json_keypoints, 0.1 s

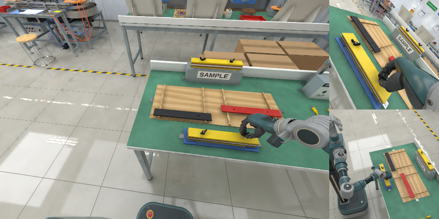R 449 -285 75, 2 4 -100, 87 49 4, 7, tips 14 35 124, 24 57 126, 6 57 125, -10 43 56, -22 42 51. Base. Camera 127 7 572, 62 10 -78, 16 -99 0
{"arm": {"points": [446.2, -289.2, 195.0, 437.4, -291.2, 74.6, 460.6, -278.3, 75.6], "thumb": [14.2, 35.2, 124.4], "index": [24.1, 56.9, 125.8], "middle": [6.3, 56.7, 124.8], "ring": [-10.1, 43.3, 55.7], "little": [-22.0, 41.9, 50.8]}, "base": [0.0, 0.0, 0.000]}

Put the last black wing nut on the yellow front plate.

{"arm": {"points": [443.2, -294.8, 193.2, 437.7, -292.2, 73.0, 455.1, -282.5, 74.0], "thumb": [17.1, 50.2, 119.4], "index": [22.0, 46.9, 122.1], "middle": [5.9, 52.3, 122.5], "ring": [-10.4, 42.7, 55.9], "little": [-21.5, 41.8, 51.1]}, "base": [0.0, -0.1, 0.000]}
